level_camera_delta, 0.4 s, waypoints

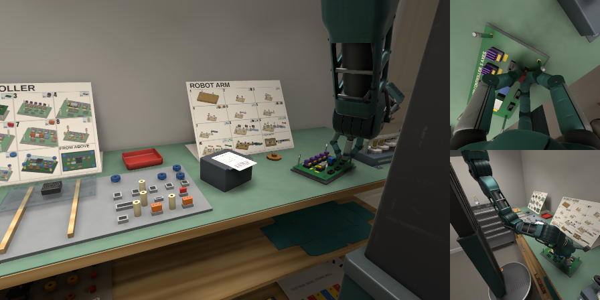R 417 322 784, 3 99 14, 61 9 -79, 1, tips 0 -13 152, 6 3 149, -5 3 149. Base. Camera 365, 1 36 93, 100 -3 0

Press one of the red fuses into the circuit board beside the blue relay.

R499505499500500500499t500518490i487492490m514492490 B500500500
